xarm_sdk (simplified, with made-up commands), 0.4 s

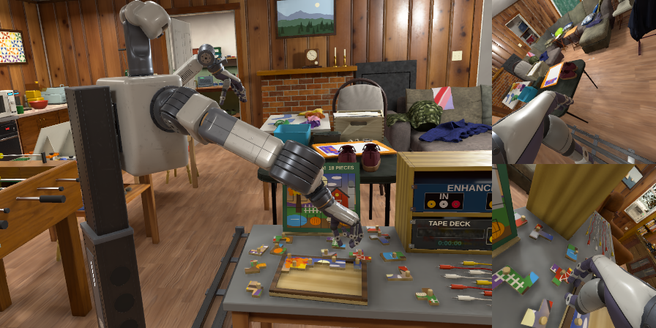R 481 -396 58, 1 -1 -100, 71 -71 2, 18, tips 15 30 124, 23 63 125, 6 63 126, -10 41 65, -22 40 58. L 551 295 446, 0 0 -100, -100 0 0, 96, tips 15 12 123, 21 -106 124, 4 -106 125, -13 -107 122, -28 -104 102. Base. Camera -388 -1172 611, 54 80 -25, 82 -57 -6
right.set_servo_cartesian([481.2, -395.9, 58.4, 178.9, 0.1, 45.0])
right.set_gripper_position(162)
right.move_thumb(15.2, 30.0, 124.5)
right.move_index(23.3, 63.2, 125.5)
right.move_middle(5.8, 63.5, 125.6)
right.move_ring(-9.6, 40.7, 65.4)
right.move_little(-21.7, 40.0, 58.5)
left.set_servo_cartesian([550.6, 295.4, 446.3, -180.0, 0.0, -90.0])
left.set_gripper_position(850)
left.move_thumb(15.1, 12.0, 123.1)
left.move_index(21.1, -105.7, 124.2)
left.move_middle(4.0, -106.2, 125.3)
left.move_ring(-12.5, -106.9, 121.5)
left.move_little(-28.1, -104.4, 102.2)
base.move(0.0, 0.0, 0.0)

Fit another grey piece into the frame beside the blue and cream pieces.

right.set_servo_cartesian([583.7, -380.4, 58.8, 179.3, 0.2, 61.3])
right.move_thumb(14.8, 30.2, 124.5)
right.move_index(23.3, 63.3, 125.5)
right.move_middle(5.8, 63.7, 125.6)
right.move_ring(-9.5, 40.7, 65.8)
right.move_little(-21.6, 39.5, 59.1)
left.set_servo_cartesian([550.6, 295.6, 446.4, -180.0, 0.0, -90.0])
base.move(-0.1, 0.0, 0.0)
